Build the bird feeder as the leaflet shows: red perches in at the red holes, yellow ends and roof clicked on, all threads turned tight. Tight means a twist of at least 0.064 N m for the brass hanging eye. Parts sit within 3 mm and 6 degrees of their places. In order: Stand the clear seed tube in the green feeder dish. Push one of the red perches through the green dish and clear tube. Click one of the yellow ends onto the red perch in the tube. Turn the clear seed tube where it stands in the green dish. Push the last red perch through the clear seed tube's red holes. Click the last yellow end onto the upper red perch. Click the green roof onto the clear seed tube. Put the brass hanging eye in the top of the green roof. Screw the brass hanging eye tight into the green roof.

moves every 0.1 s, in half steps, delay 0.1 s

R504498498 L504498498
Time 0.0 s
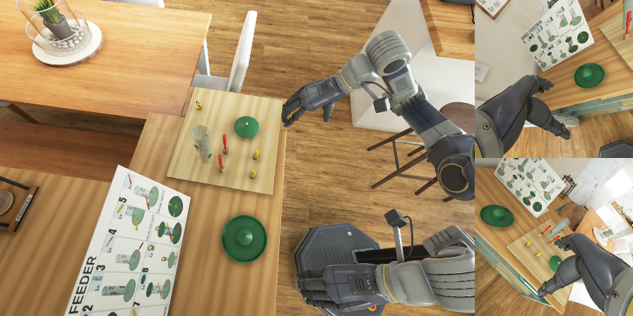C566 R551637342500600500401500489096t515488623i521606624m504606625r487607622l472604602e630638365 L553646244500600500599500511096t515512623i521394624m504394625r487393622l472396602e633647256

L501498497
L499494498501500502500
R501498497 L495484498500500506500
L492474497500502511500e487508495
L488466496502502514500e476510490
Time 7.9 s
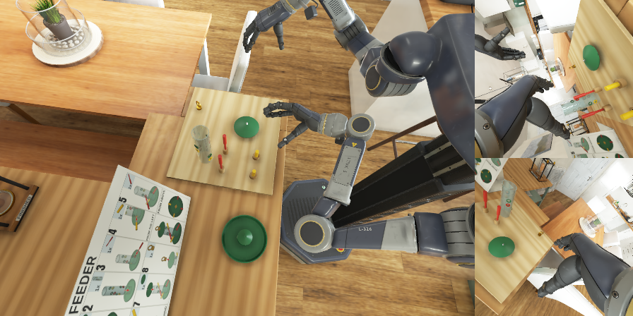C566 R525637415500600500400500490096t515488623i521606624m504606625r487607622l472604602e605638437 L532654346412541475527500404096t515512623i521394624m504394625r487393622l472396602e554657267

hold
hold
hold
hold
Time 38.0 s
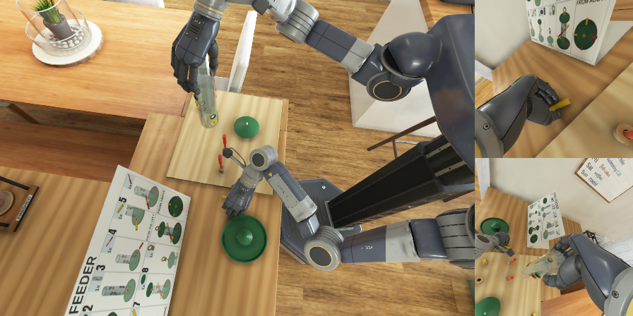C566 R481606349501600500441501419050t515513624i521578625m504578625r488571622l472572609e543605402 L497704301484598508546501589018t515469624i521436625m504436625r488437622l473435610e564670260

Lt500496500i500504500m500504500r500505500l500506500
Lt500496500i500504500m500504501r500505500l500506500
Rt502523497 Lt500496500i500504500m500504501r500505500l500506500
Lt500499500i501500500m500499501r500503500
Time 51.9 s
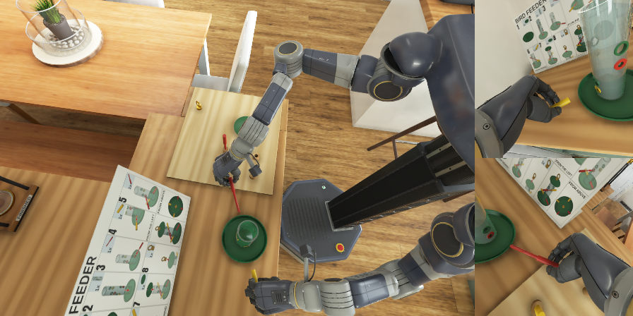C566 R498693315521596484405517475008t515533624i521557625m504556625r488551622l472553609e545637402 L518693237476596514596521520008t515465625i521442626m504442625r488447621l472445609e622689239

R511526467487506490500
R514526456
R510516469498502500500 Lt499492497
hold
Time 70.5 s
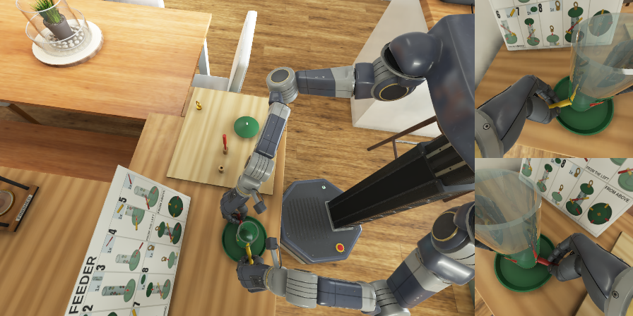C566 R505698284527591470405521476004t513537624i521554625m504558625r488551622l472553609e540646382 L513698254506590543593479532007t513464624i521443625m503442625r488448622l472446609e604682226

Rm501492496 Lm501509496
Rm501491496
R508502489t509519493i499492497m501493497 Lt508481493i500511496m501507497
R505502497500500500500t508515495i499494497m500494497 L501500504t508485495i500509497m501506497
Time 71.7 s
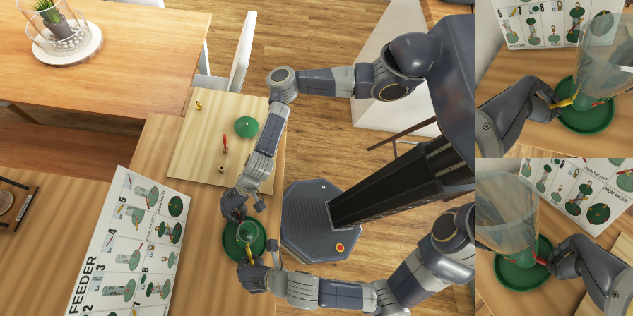C566 R505697284527591470405521476002t518539624i521554625m504557625r488551622l472553609e540646382 L514698253506590543592479532008t516466625i521443625m504442625r488448622l472446609e604683226

R504502501t499501500m500499500 L498502502t501498500i500501500m500501500
Rt500499500i500501500m500501500r500501500l500501500 Lt501500500i500499500m500499500r500499500l500499500
Rt500498500i500503500m500503500r500503500l500503500 Lt501502500i500497500m500498500r500497500l500498500
Rt500497500i500504500m500504500r500504500l500504500 Lt501503500i500496500m500496500r500496500l500496500
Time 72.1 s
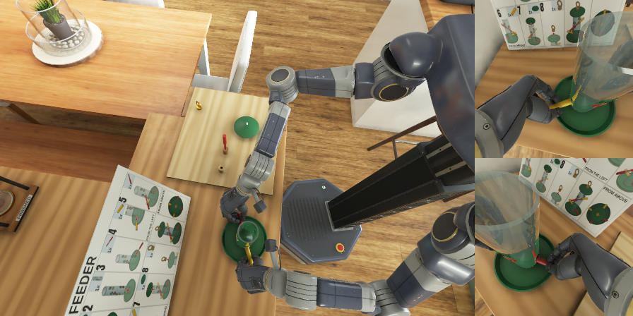C566 R505697284527591470405521476003t518538624i521553625m504557625r488551622l472553609e540646382 L513698253506590543592479532010t515467625i521443626m504442626r488448622l472446609e604682226

Rt500496500i500505500m500505500r500505500l500505500 Lt501504500i500495500m500495500r500495500l500495500
Rt498490500i500510500m500507500r500513500l500510500 Lt500505499i500492500m500494500r500489500l500489500
Rt497489500r500512500 Li500494500r500489500
Ri500507501l500509500 Ll500491500
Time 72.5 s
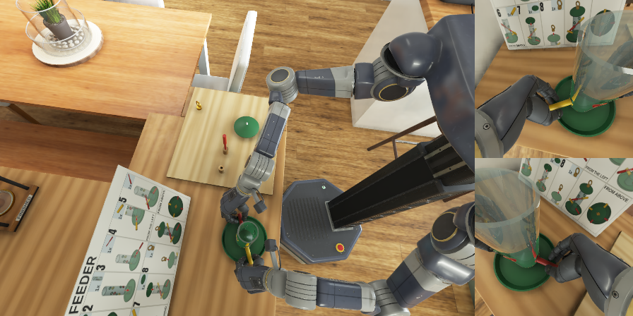C566 R505698284527591470405521476013t518533624i521559625m504563625r488558622l472559609e540646382 L513699253506590543592479532019t516471625i521437625m504436625r488441621l472440609e604682226

Rt498498500 Lt499500500
R501492504t499500500i500502500m500501500r500502500l500504500 L500492498t499503500i500497500m500496500r500496500l500495500
R494468513502500502500i500501500e493476509 L500466488500502502500t499511500i500489500m500488500r500488500l500488500
R486446524506498503500 L499438480500506502500t500519500i500481500m500480500r500485501l500481500
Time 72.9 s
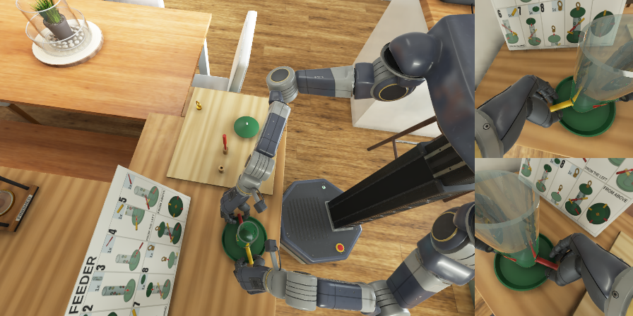C566 R505696285527591470405521476026t515526624i521567625m504567625r488567622l472569609e540646382 L513697252506590543593479532027t515474624i521432626m504432625r488432621l472430609e603682225

R489454533515494508500 L500432486497518504500t500519500i500481500m500482500r500484500l500483500
R495472536524492514500 L500438498495530507500r500488500
R499482536528492516500 L499442504495534509500
R501486536530490518500 L499444504495534509500l500498500
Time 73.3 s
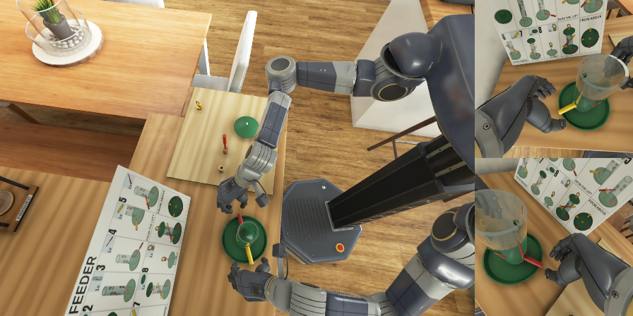C566 R502688292521596484405517475026t515526624i521567625m504567625r488568622l472569609e538637385 L512683250509592539597484516066t515494624i521412626m504413625r487413622l472411609e598676218

R501488536530490518500e490460497 L501444504495534509500m500499500l500499500e472462468
R501488536530490516500 L501444506493534509500
R501486536530490516500 L501444506493534509500
R501486538528490516500 L501444508495534507500
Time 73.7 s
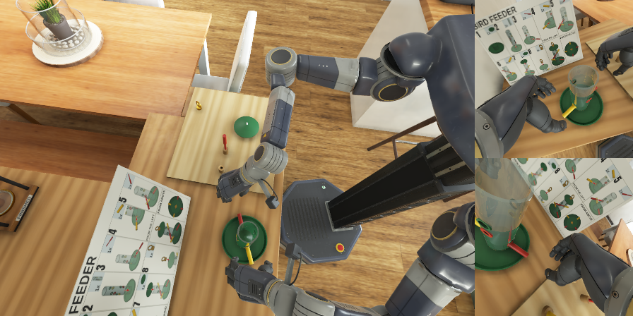C566 R502685301508599508405510471026t515526624i521567625m504567625r488568622l472569609e536629384 L512671250512594532599491491068t515495624i521412626m504412625r487412622l472410609e592668211

R501488538528490516500 L501442506495534507500
R501490538530490518500 L503442506495536509500
R501490536530490518500e495466491 L503444506495536509500
R503490537530490516500 L501444506495534509500
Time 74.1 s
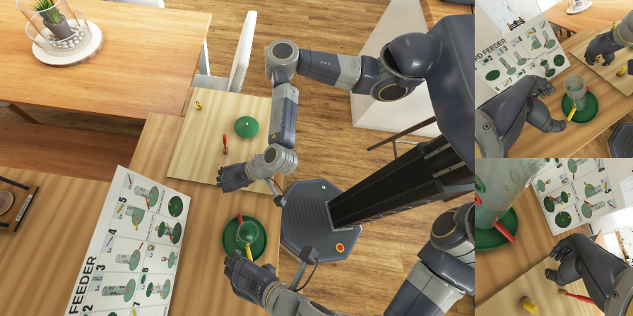C566 R501683311493595530407504465026t515526624i521567625m504567625r488568622l472569609e535623384 L512658251513596524593496464069t515495624i521412626m504412625r487412622l472410609e585660207

R501490536530490516500 L501444508495534509500
R501490538530490518500 L503448510493534509500
R500490540530490518500 L502456516493534509500e472458496
R503490539530490516500 L500466526495534507500
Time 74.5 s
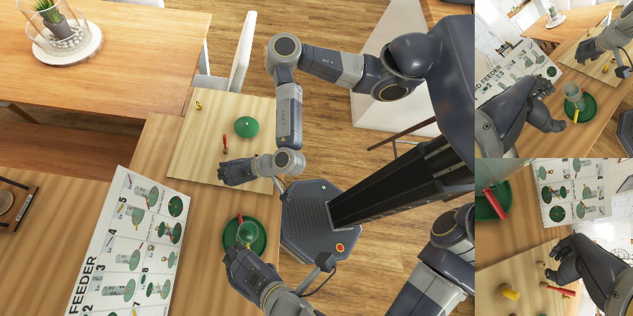C566 R500681318479586547409501459026t515526624i521567625m504567625r488568622l472569609e534617382 L512648252512598517582500443069t515495624i521412626m504412625r487412622l472410609e578651206

R503490539528492516500 L501478538495534507500
R501492538528492518500 L499488548495534509500
R500492540530490518500e499478490 L499500548495534509500
R500492540530490516500e500476488 L500512544495534509500
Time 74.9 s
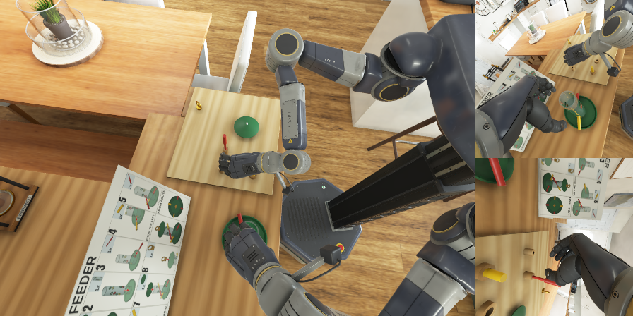C566 R499678328465569563412499452026t515526624i521567625m504567625r488568622l472569609e534612381 L512642260509599510564502423069t515495624i521412626m504412625r487412622l472410609e571645208

R501492538530490516500 L501526536495534509500
R503492539530490516500 L502538529493534509500
R500492540530492518500 L503546521493534509500
R501494538526492516500 L502546514495532507500
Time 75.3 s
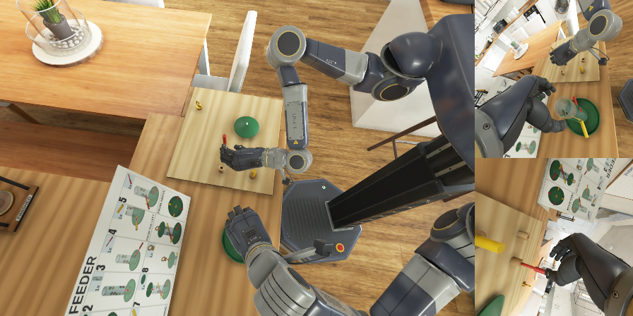C566 R499676337452548573416500445026t515526624i521567625m504567625r488568622l472569609e534608379 L511648268504600503541501409069t515495624i521412626m504412625r487412622l472410609e568646212

R501496522517494510500 L501530508497520506500
L501508504
hold
hold
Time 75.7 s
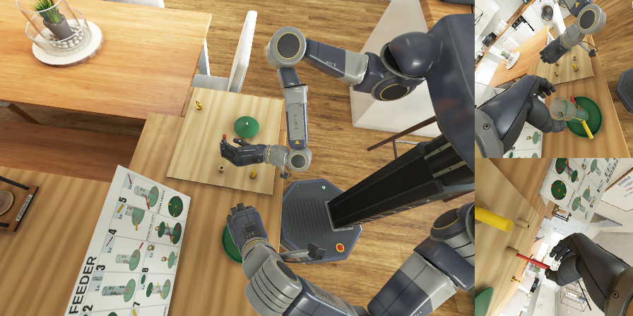C566 R498674342445534576419500442026t515526624i521567625m504567625r488568622l472569609e534607378 L511655269500600500526500404069t515495624i521412626m504412625r487412622l472410609e568649214

hold
R502500502
hold
R502502502
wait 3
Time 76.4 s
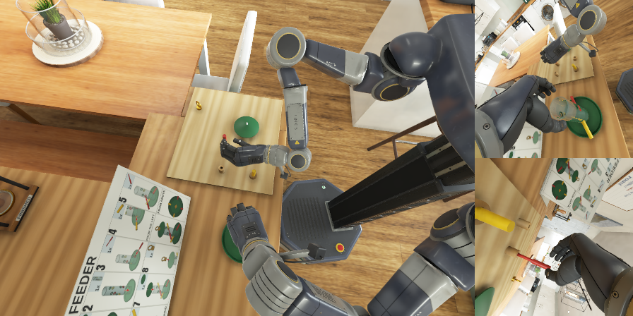C566 R498675342445534577419500442026t515526624i521567625m504567625r488568622l472569609e534608378 L511655269500600500527500404069t515495624i521412626m504412625r487412622l472410609e568649214

R494502515 L502516500
R484508528 L502534500
R479512533e505490519 L502540502
R480512529498500500500e505492519 L502536502e510514499
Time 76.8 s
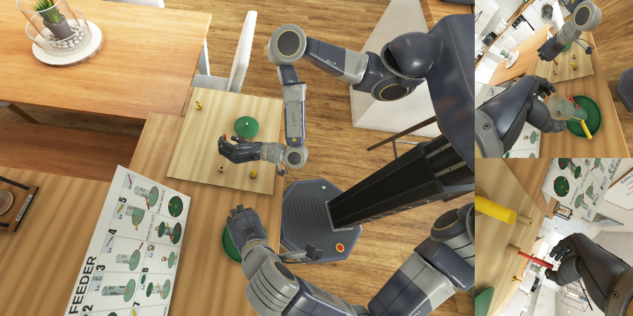C566 R495676346445534577419500442026t515526624i521567625m504567625r488568622l472569609e535608381 L511660269500600500527500404069t515495624i521412626m504412625r487412622l472410609e569652214

R489504519 L500522500
R499500506 L502506500500500500500
hold
Rt500504500i500495500m500496500r500495500l500496500 Lt500495500i500503500m500504500r500504500l500504500
Rt500505500m500495500r500494500l500495500 Lt500494500i500504500m500505500
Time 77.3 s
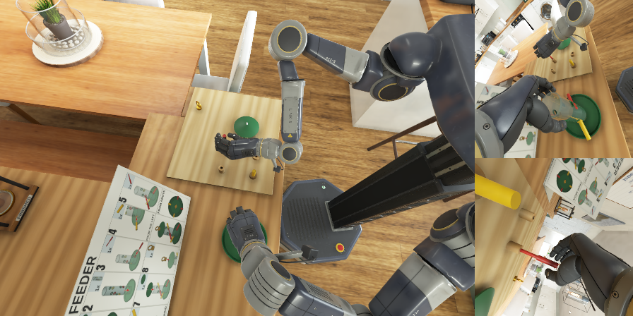C566 R493677349445534576419500442026t515526624i521567625m504567625r488568622l472569609e535606383 L510664269500600500527500404069t515495624i521412626m504412625r487412622l472410609e571654214

Ri500494500r500494500l500495500 Li500504500m500505500r500505500l500505500
Rt500504500i500494500m500495500r500494500l500495500 L502498500t500495500i500504500m500505500r500505500l500505500
Rt500503500i500494500m500495500r500494500l500495500 Lt500496500i500505500m500505500r500505500l500506500
Rt500503500i500494500m500495500r500494500l500495500 Lt500496500m500505500r500505500l500505500
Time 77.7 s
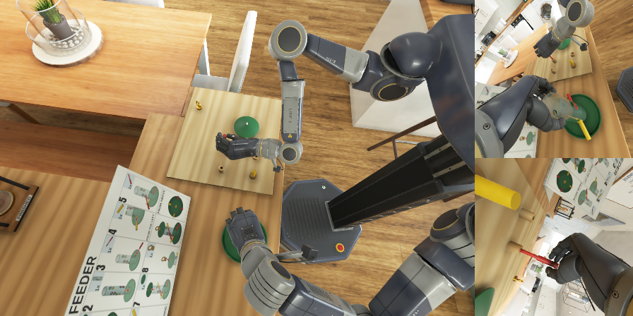C566 R493677349445534576419500442017t515530624i521562626m504562625r488562622l472564609e535606383 L511664269500600500527500404059t515490624i521415626m504416625r488416622l472415609e571654214

Rt500504500i500494500m500495500r500494500l501495500 Lt500501500i500505500m500505500r500505500l500505500
Rt500499500i500499499m500495500r500494500l501495500 Li500505500m500500499r500505500l500506500
Rm500495500l500495500 Li500505500m500499500r500505500
Rt500505499i500495499m500500499r500496499l500494500 Lt500497500i500501500m500501500l500502500
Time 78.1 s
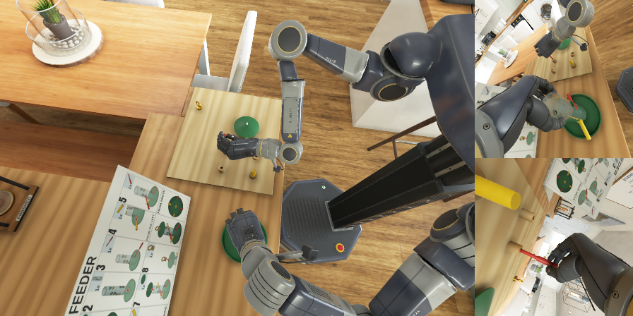C566 R493677349445534576419500442010t515531625i521556626m504556626r488554622l473557609e535606383 L511664269500600500527500404054t515489624i521421626m504421626r488423622l472423609e571654214

Rt500511497i500493499m501501499 Lt500492500i500502500m500503500
Ri500494499 Lt500490499
Ri500494498m500498500r500499500 Li499504499m500503499r500501500
Rt500508498i499493497m500497499 Li499505499m500504499l500501500
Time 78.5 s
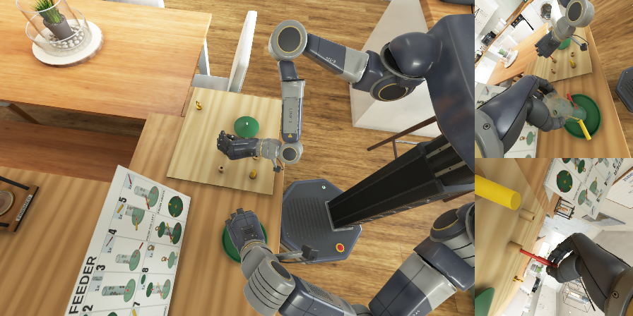C566 R493677349445534576419500442009t515532624i521556626m504557625r487550621l472552609e535606383 L511664269500600500527500404052t515488624i521421626m504421625r488426622l472425609e571654214

Lr500501500
hold
hold
R502472502 L502490500
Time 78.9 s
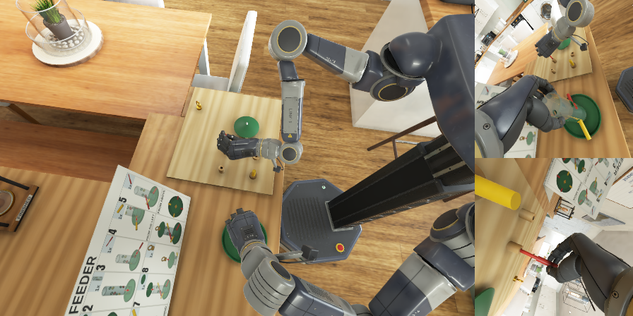C566 R493677349445534576419500442008t515533624i521556626m504556625r487549621l473551609e535606383 L510664269500600500527500404051t515488624i521421625m504421625r488427622l472426609e571654214

R502444502 L502484500500496500500
R502434500e514452512 L504488503500468500500
R504440501e515456508 L504494503500440500500
R504462501 L502496500500428500500
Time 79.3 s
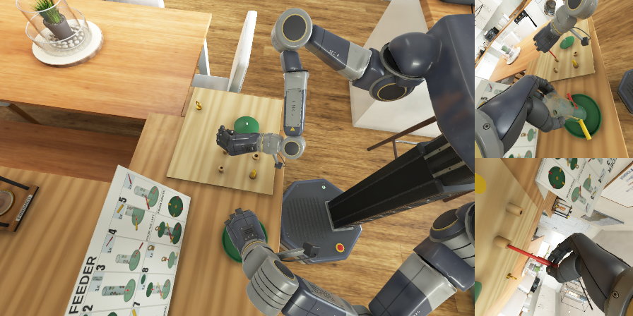C566 R493668349445534576419500442008t515532624i521556626m504556625r487549621l473551609e538599386 L510662269500600500537500407051t515488624i521421625m504421625r488427622l472426609e572654213

L502496500500424500500
L502498502500424500500
Rt502508498m500498499 L502498502500426500500
L502498502500426500500
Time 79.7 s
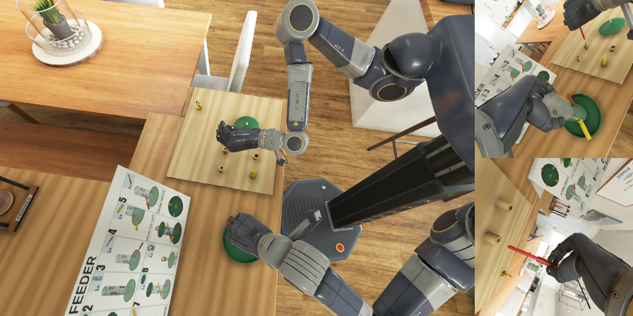C566 R493663349445534576419500442008t515532624i521556626m504556625r487549621l473551609e539596387 L511662269500600500577500436051t515488624i521421625m504421625r488427622l472426609e576658213

L502496500500426500500
L502496502500426500500e469486520
L502498502498430500500
L502506500498456500500
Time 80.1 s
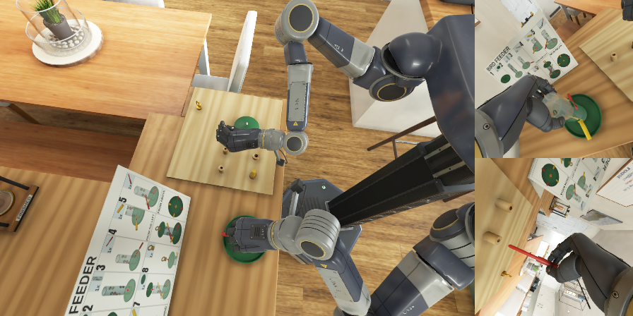C566 R493663349445534576419500442008t516532624i521556626m504556625r487549621l473551609e539596387 L511662269500600501600500495051t515488624i521421625m504421625r488427622l472426609e572658216

L502512500
L502508500
hold
hold
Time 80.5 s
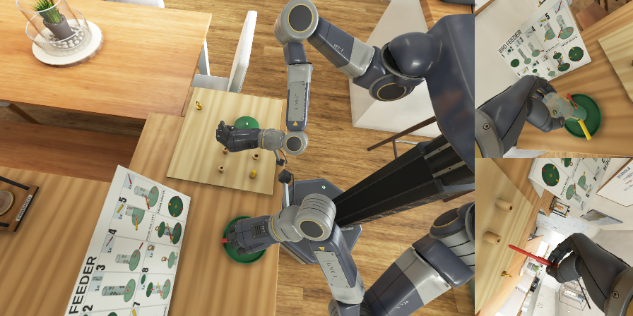C566 R493663349445534576419500442008t516532624i521556626m504556625r487549621l473551609e539596387 L510664269500600500599500515051t515488624i521422625m504421625r488427622l472426609e570658219

hold
Lt500494500i500503500m500503500
Lt500498500i500501500m500501500
Lt500501500i500499500m500499500r500499500l500499500
Lt500502500i500498500m500498500r500497500l500497500
Lt500503500i500496500m500496500r500496500l500496500
Lt500504500i500496500m500495500r500495500l500495500
